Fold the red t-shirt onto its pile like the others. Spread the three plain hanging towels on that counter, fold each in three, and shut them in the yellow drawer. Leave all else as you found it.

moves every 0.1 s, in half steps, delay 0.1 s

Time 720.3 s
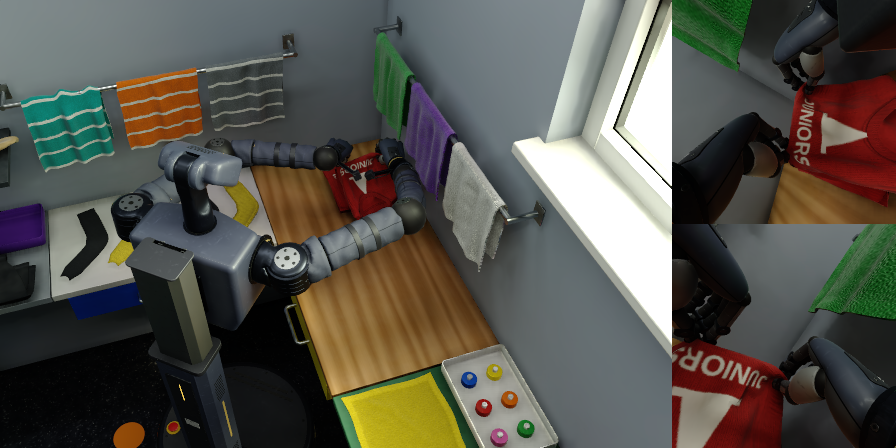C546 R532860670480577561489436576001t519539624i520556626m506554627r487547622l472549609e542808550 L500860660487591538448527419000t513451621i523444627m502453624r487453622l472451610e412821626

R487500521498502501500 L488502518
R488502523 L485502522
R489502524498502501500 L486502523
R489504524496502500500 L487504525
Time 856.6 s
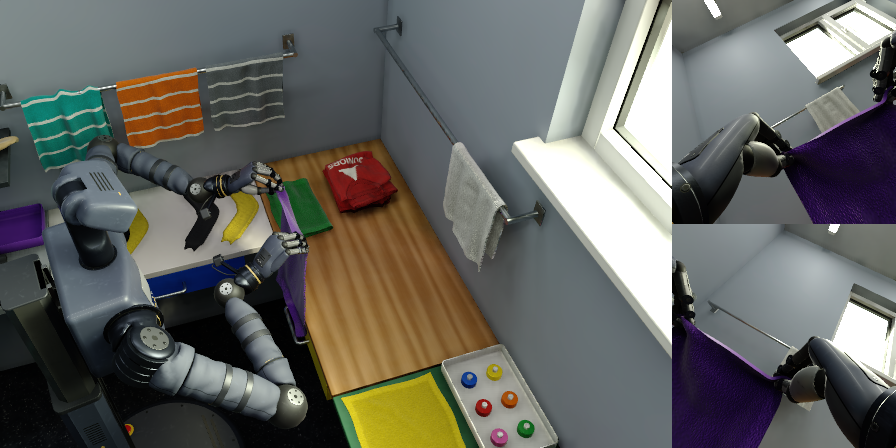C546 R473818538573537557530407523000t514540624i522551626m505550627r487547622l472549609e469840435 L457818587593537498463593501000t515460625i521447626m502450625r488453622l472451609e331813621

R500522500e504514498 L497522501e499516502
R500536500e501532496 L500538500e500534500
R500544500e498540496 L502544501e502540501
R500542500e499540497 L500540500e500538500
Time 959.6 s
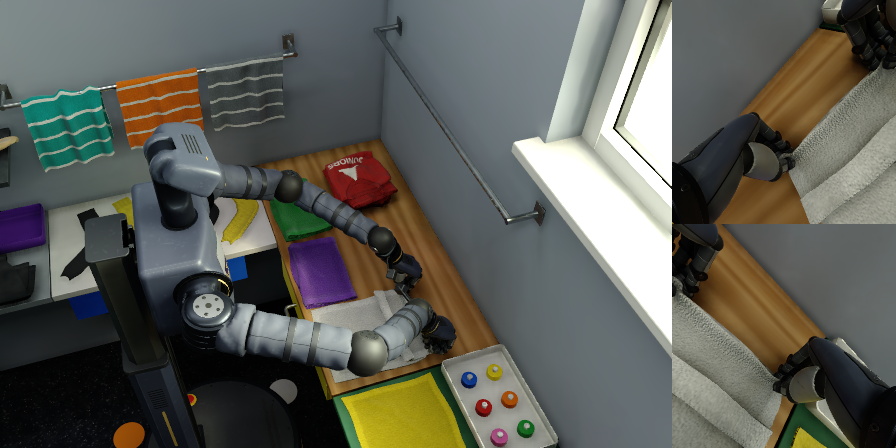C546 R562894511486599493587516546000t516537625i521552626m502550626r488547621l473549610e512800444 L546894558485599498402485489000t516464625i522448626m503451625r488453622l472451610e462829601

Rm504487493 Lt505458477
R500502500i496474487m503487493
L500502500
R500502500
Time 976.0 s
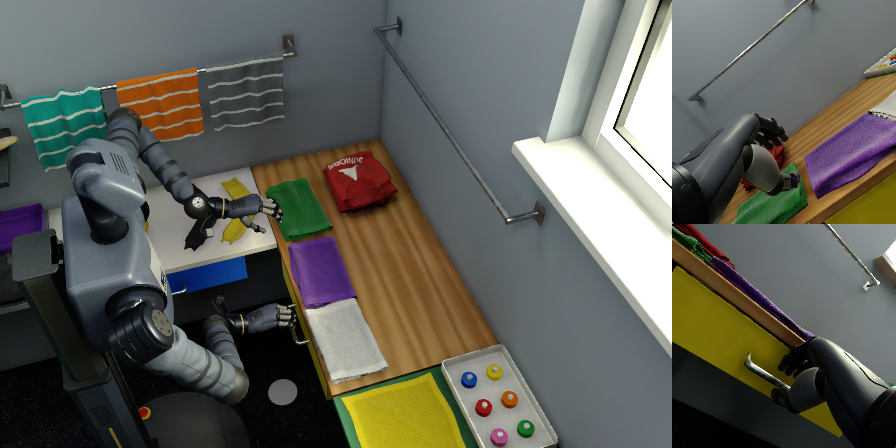C546 R459917547561577520573436524027t514526624i521568625m504569626r488569621l472571609e432861461 L448861594561579509422561489050t515486624i521421625m504421625r488420622l473418609e347798633

R506508501
R506508501
R508508502
R508510502
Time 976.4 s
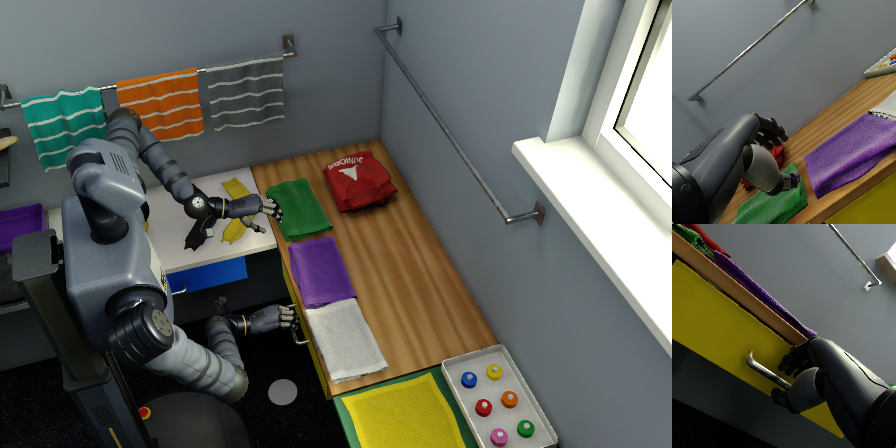C546 R460919547561576520572436524027t514526624i521568625m504569626r488569621l472571609e432861462 L448861594561579509422561489050t515486624i521421625m504421625r488420622l473418609e347798633

R505508503
R505508503
hold
hold
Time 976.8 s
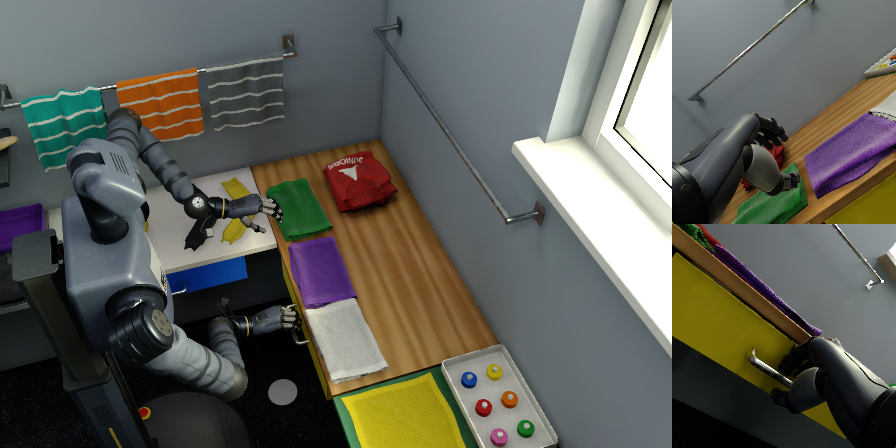C546 R462921548561576520572436524027t514526624i521568625m504569626r488569621l472571609e431861463 L448861594561579509422561489050t515486624i521421625m504421625r488420622l473418609e347798633

hold
R501500498t501505500i500496500m500495500r500496500l500495500
hold
Rt500505500i500496500m500494500r500495500l500495500
Rt500504500i500496500m500494500r500496500l500495500
Rt500504500i500496500m500494500r500495500l500495500
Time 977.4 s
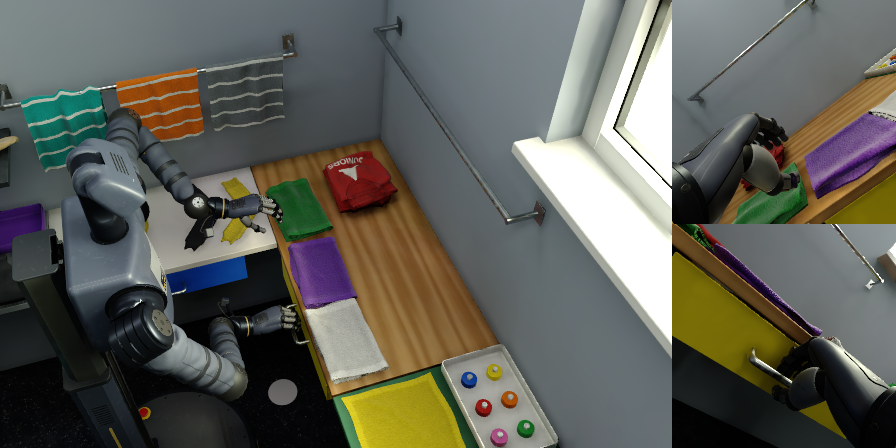C546 R462921547561576520572436524018t515531624i521564625m504564626r488565621l472566609e431861463 L448861594561579509422561489050t515486624i521421625m504421625r488420622l473418609e347798633

Rt500504500i500496500m500494500r500495500l500495500
Rt500504500i500496500m500494500r500495500l500495500
Rt500504500i500496500m500494499r500495500l500495500
Ri500496500m500499499r500498500l500495500
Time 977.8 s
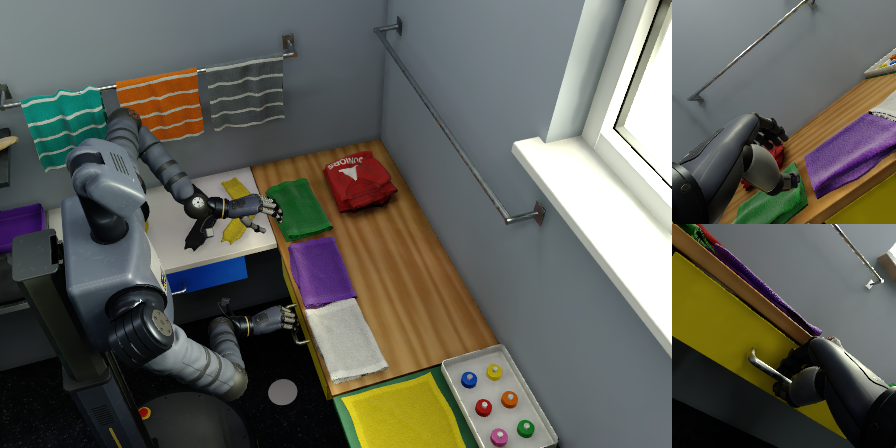C546 R462921547561576520572436524008t515535625i521559625m504557626r488559622l472560609e431861463 L448861594561579509422561489050t515486624i521421625m504421625r488420622l473418609e347798633

Rt500500499i500495500r500501500l500495500
Ri500495500
Rt500508498i500497499m500496499r500498499l501497500
Rt502524491i499490495m500492497r500497499l501499500
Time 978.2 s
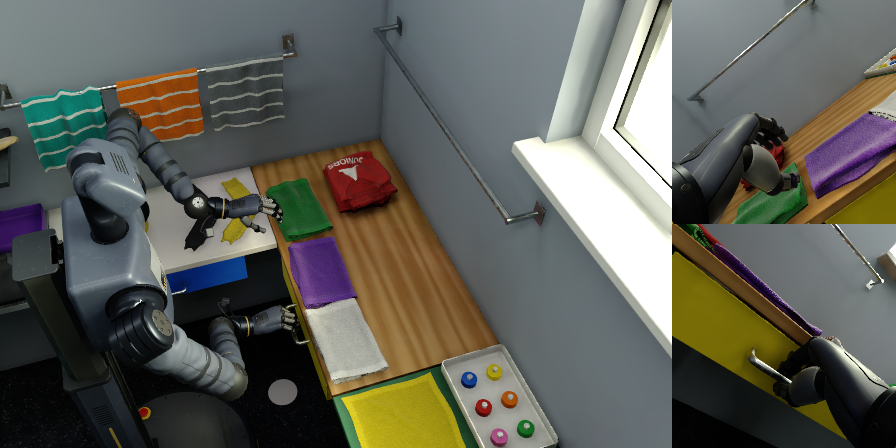C546 R462921547561576520572436524006t515535624i521556626m504556626r488559622l472554609e431861463 L448861594561579509422561489050t515486624i521421625m504421625r488420622l473418609e347798633

Rt504536483i499483491m501489495r500495498l501498499
Rt505539479i499481490m501488494r501495498l501497499
Rr501495498 L498498499
hold
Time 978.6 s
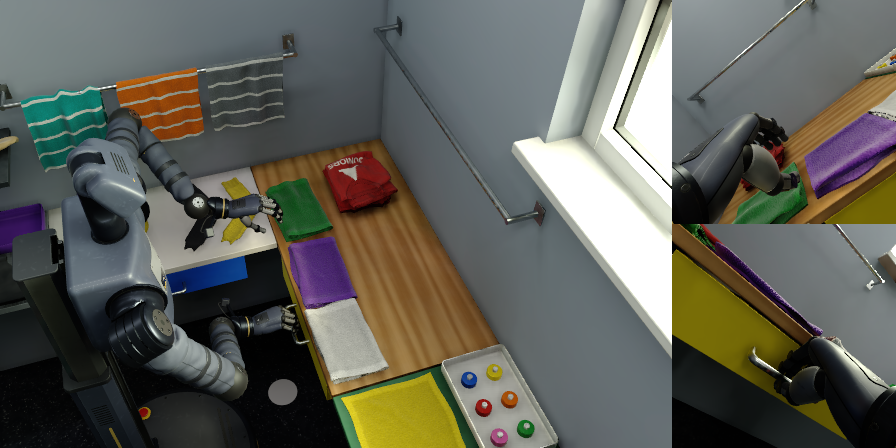C546 R462921547561577519572436525000t515539624i521554624m505554625r488557621l472554610e431861463 L448861594561579509422561489050t515486624i521421625m504421625r488420622l473418609e347798633

Rl501496499
Rt505536480
R496496498
R492496498
R488496496
R485496495e501500498
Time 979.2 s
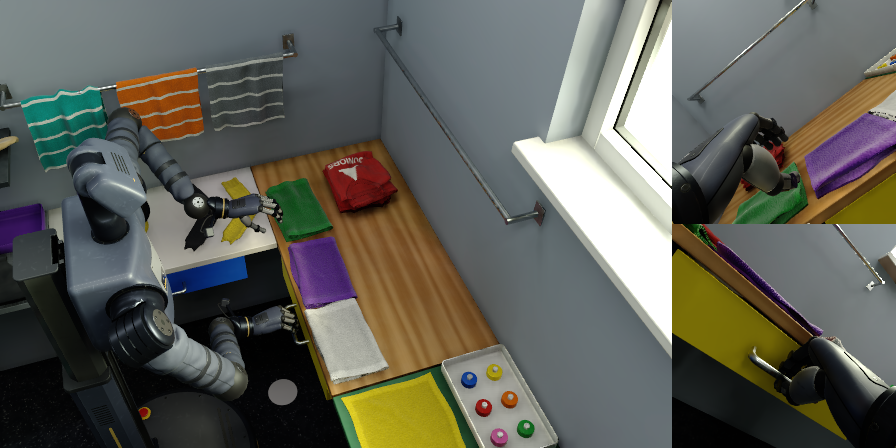C546 R462921547562576519572436525000t515539624i520554625m505554625r488557621l472554610e431861463 L448861594561579509422561489050t515486624i521421625m504421625r488420622l473418609e347798633

R480496495
R477496493
R475494492l501494498
R471494490505502503500t505536480l501495498
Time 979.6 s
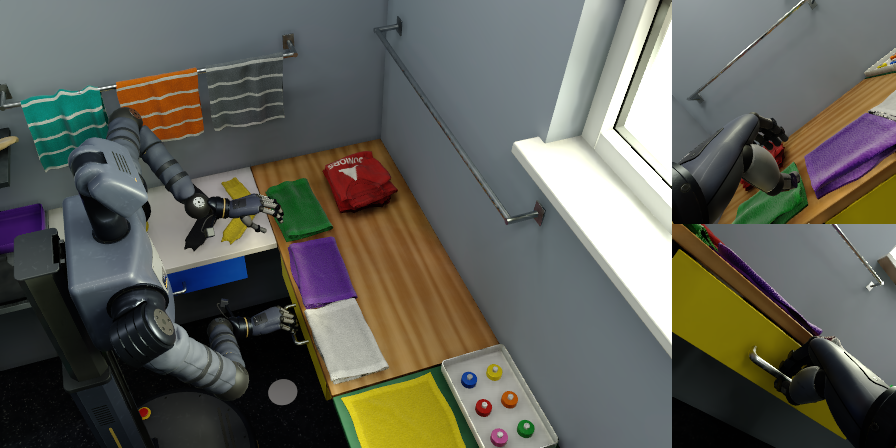C546 R461921547562576519572435526000t516540623i521556625m505555626r488559622l472555610e431860463 L449862595560579509422561489050t515486624i521421625m504421625r488420622l473418609e347798633

R467494490
R467494490
R471494490
R479494494
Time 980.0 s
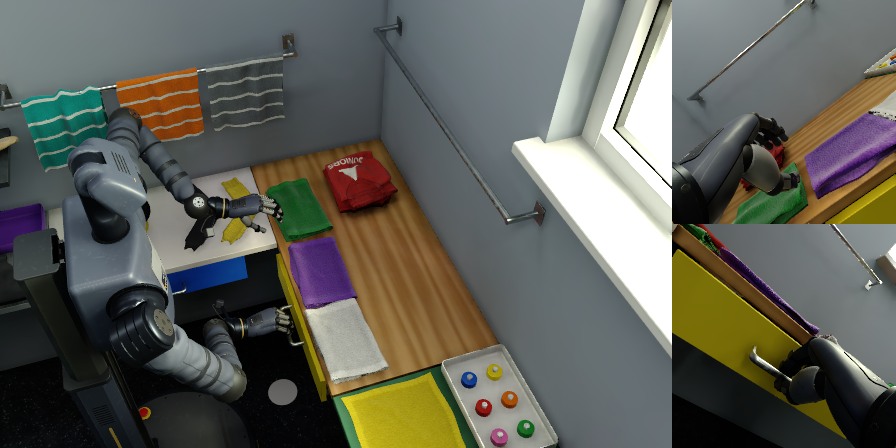C546 R457921546561577519572436525000t516540624i521555625m505554626r488558622l472555610e430861462 L448861594561579509422561489050t515486624i521421625m504421625r488420622l473418609e347798633

R487494496t505536479i499481491m500490494r500496498l501496499
R488494496
R487494496
R485494495
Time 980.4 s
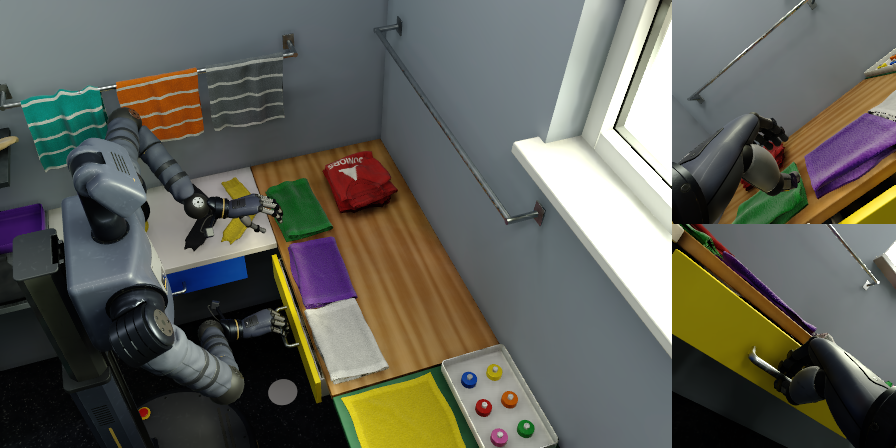C546 R454921545561577519573436525000t516540624i522555625m504554625r487558621l472555610e429862461 L448861594561579509422561489050t515486624i521421625m504421625r488420622l473418609e346798633

R485494495
R487494496
R490494497
R492494498
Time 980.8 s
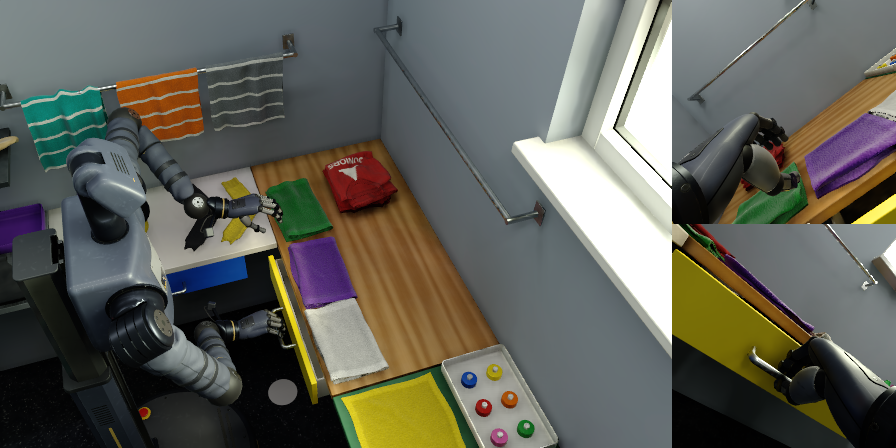C546 R452921544561577520573436525000t516540624i522555625m504554625r487558621l472555610e428862461 L448861594561579509422561489050t515486624i521421625m504421625r488420622l473418609e347798633

hold
R496494500504500502500
hold
R498494499
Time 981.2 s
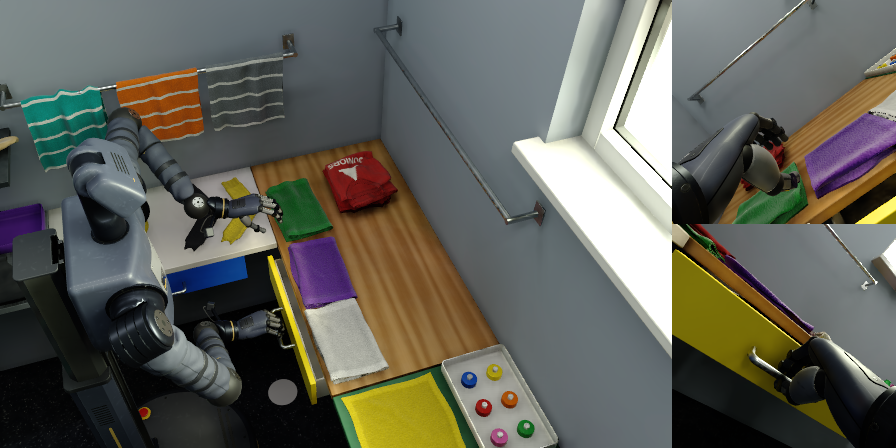C546 R451921544561577520573436525000t516540624i522555625m504554625r487558621l472555610e428863461 L448861594561579509422561489050t515486624i521421625m504421625r488420622l473418609e347798633

B499500500
B498500500
B497500500
B495500500
